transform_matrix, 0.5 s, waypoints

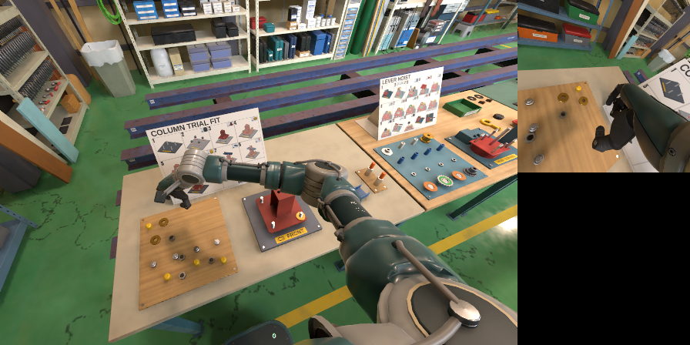R 549 108 994, -9 9 -99, 74 67 -1, 29, tips 16 16 107, 16 77 107, 6 43 74, -10 40 65, -21 39 59. Base. Head -20 49. Camera 128 -29 1557, 61 -22 -76, -34 -94 0
matrix: -0.667 0.739 -0.092 0.549 0.733 0.674 0.092 0.108 0.130 -0.006 -0.992 0.994; gripper: 0.029; thumb: 0.016 0.016 0.107; index: 0.016 0.077 0.107; middle: 0.006 0.043 0.074; ring: -0.010 0.040 0.065; little: -0.021 0.039 0.059
base: 0.000 0.000 0.000
head: -0.349 0.859

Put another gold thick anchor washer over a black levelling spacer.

matrix: -0.800 0.590 -0.112 0.573 0.584 0.808 0.085 0.188 0.141 0.003 -0.990 0.915; gripper: 0.028
